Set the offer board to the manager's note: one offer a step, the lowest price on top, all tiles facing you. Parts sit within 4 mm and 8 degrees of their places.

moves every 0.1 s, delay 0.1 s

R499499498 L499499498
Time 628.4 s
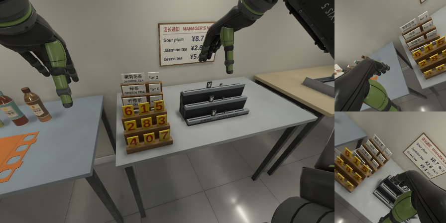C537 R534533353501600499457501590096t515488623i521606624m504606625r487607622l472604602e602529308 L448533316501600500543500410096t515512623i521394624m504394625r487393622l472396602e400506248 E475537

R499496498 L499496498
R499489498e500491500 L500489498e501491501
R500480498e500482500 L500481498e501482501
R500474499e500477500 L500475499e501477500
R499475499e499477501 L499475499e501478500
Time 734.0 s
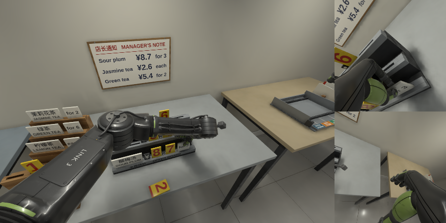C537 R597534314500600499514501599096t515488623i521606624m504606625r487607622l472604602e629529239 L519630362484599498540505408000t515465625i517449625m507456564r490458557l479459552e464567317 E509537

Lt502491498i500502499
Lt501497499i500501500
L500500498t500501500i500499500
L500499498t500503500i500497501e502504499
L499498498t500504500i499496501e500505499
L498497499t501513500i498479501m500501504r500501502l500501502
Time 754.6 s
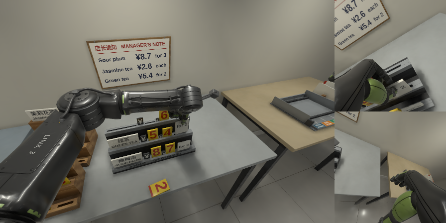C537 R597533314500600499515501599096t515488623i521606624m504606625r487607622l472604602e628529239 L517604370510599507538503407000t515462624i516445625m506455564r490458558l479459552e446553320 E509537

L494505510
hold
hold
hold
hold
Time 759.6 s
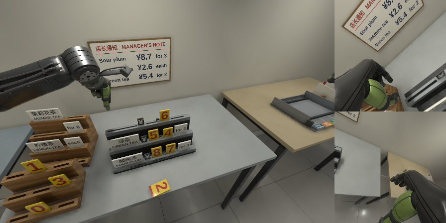C537 R598534314500600499514501599096t515488623i521606624m504606625r487607622l472604602e630530239 L436575364491600503523505403015t515475624i515432625m507457574r491460566l479461559e386543290 E509537

L445497510500502503500e483507479
L446497510500502503500e486505481
L446498510500501503500
L446498510500501503500
L446498510500501502500
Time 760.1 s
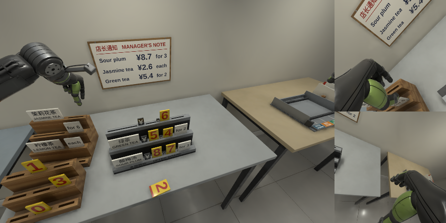C537 R598534314500600499514501599096t515488623i521606624m504606625r487607622l472604602e630530239 L406574369486599503520505402015t515475624i515432625m507457574r491460566l479461559e379547280 E509537

L446498509
L445498508500501501500
L445498507
L446498505
L447499504
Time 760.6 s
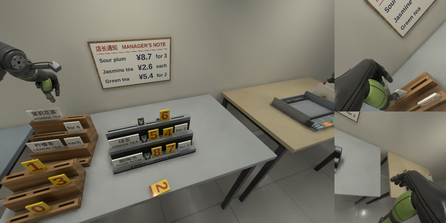C537 R598534314500600499514501599096t515488623i521606624m504606625r487607622l472604602e630530239 L376574374485599502518505402015t515475624i515432625m507457574r491460566l479461559e376549276 E509537

L451499502501500501500e500497500
L462500501
L473501499
L487502499
hold
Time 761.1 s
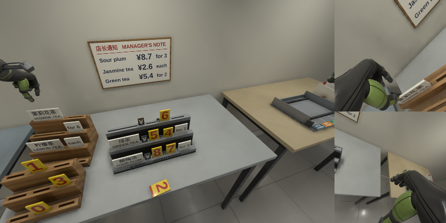C537 R598534314500600499514501599096t515488623i521606624m504606625r487607622l472604602e630530239 L358575374485599503518506402015t515475624i515432625m507457574r491460566l479461559e377548276 E509537

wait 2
L501498498
hold
L501498498
L502497498
L502497498
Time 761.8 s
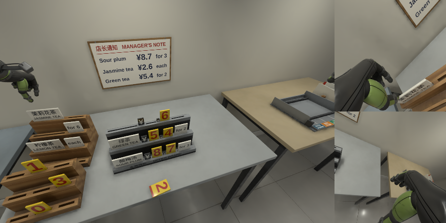C537 R598534314500600499514501599096t515488623i521606624m504606625r487607622l472604602e630530239 L358575374484599503518506402015t515475624i515432625m507457574r491460566l479461559e377548276 E509537

hold
hold
L501510498t500495500i500505500
L501522498
L501531499t500495500i500505500
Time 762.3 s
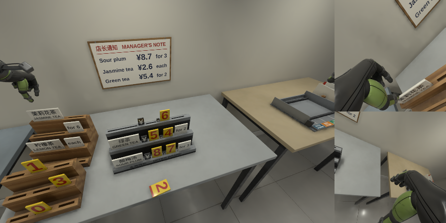C537 R598534314500600499514501599096t515488623i521606624m504606625r487607622l472604602e630530239 L358577374484599503518506402012t515472624i515435626m507457574r491460566l479461559e376550275 E509537

L501532499t500496500i501505500
L501527499t500496500i501505500
L501519499t500496500i501505500
L501510499t500496500i500505500
L501505498t500496500i500505500
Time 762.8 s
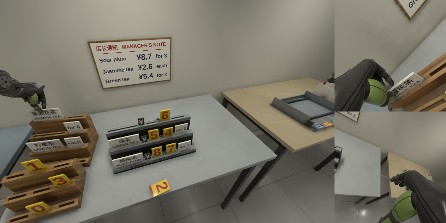C537 R598534314500600499514501599096t515488623i521606624m504606625r487607622l472604602e630530239 L358592374484599503518506402001t515466624i516442626m507457574r491460566l479461559e375553273 E509537

Lt500496500i501506500
Li501504500
Lt500496499i501505498
Lt501493497i501508496m500500497r499500497l500500497
L500495499i501507497l501500497
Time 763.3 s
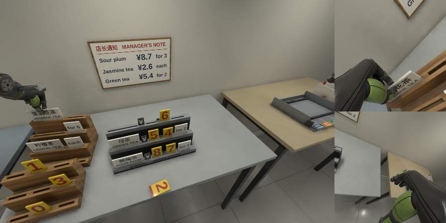C537 R598534314500600499514501599096t515488623i521606624m504606625r487607622l472604602e630530239 L358593374484599503518506402000t515463625i517446626m507457574r490460565l479461559e375553273 E509537

L500490499t501491497i501509497m500500497r500500497
L501485499m500500497r500500497l501499498
L501483499m500500497l500500498
L501484499m500500497r500500497l500500498
L501488499m500500497r500499498l500500498
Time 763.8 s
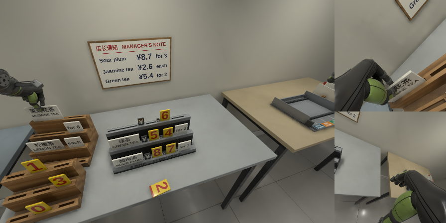C537 R598534314500600499514501599096t515488623i521606624m504606625r487607622l472604602e630530239 L358587374484599503518506402000t515463624i516446626m507457568r490460561l479460555e375552274 E509537

L501493499
Lm500499498r500499499l500499498
L501498498
Lm500499499r500499499l500499499
L501497498
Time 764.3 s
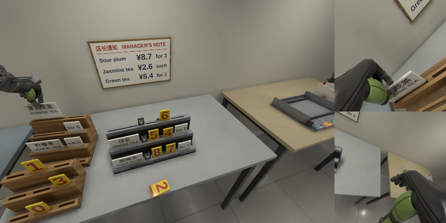C537 R598534314500600499514501599096t515488623i521606624m504606625r487607622l472604602e630530239 L359585374484599503518506402000t515463624i516446626m507456565r490459558l478459552e375552274 E509537

L504490498
L511483497
L525481496
L537483494500499500500e500494499
L546488492500498500500
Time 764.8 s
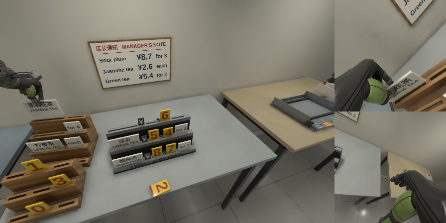C537 R598534314500600499514501599096t515488623i521606624m504606625r487607622l472604602e630529239 L366579373484599503518506402000t515463624i516446626m507455565r490458558l478459552e375550273 E509537

L549492491500497500500
L551496491500497500500
L551498492500497500500
L551500492
L551501492500498500500
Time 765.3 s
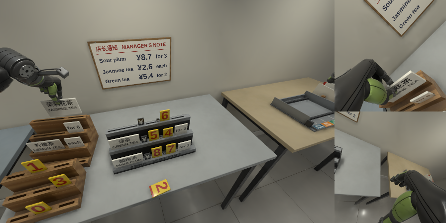C537 R598534314500600499514501599096t515488623i521606624m504606625r487607622l472604602e630530239 L392577370484599503523507403000t515463624i516446626m507455565r490458558l478459552e376549276 E509537

L550503492500497500500e510493517
L550505493500497500500e512492520
L550507493500497500500e515493522
L550509493499497499500
L550509494500497500500
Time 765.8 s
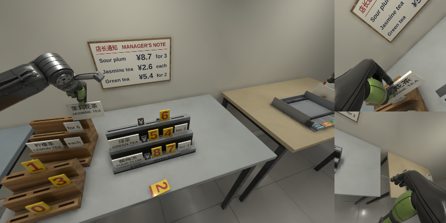C537 R598534314500600499514501599096t515488623i521606624m504606625r487607622l472604602e630530239 L419580367483599502528507404000t515463624i516446626m507455565r490458558l478459552e383546287 E509537

L549509495500498500500
L546511495500498500500
L543511495500498499500
L533510496
L521507497
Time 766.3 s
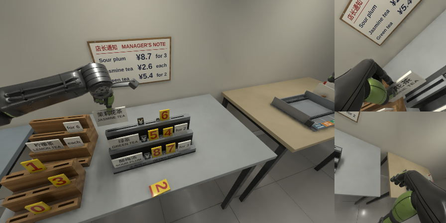C537 R598534314500600499514501599096t515488623i521606624m504606625r487607622l472604602e629529239 L443586365484599501532507406000t515463624i516446626m507455565r490458558l478459552e394546300 E509537

L510504497
L503501498500500500500
hold
hold
hold
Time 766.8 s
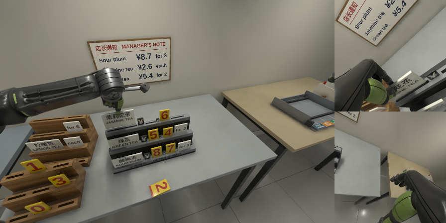C537 R598534314500600499514501599096t515488623i521606624m504606625r487607622l472604602e629529239 L448588364483599501532507406000t515463624i516446626m507455565r490458558l478459552e396546301 E509537

hold
L498499500
hold
hold
L499499499
